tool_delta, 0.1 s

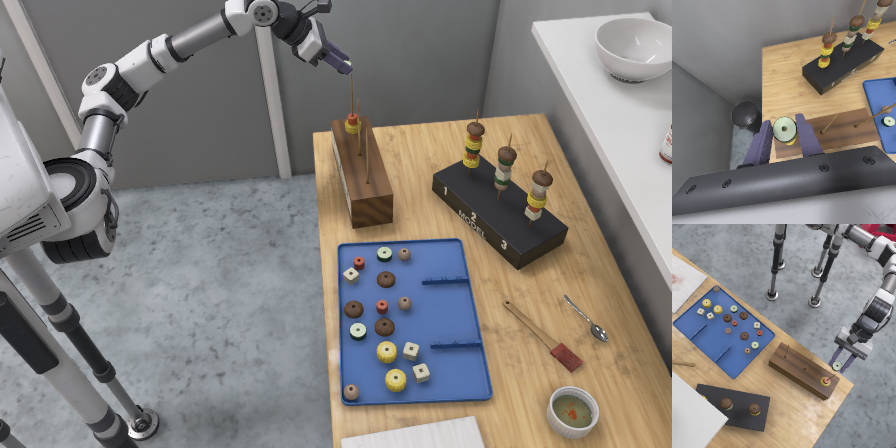R -21 752 1148, 70 71 11, 16 0 -99, 32. Base. Camera 1044, -4 74 67, 100 5 0

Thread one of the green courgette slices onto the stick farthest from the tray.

R504489518500500500498 B500500500
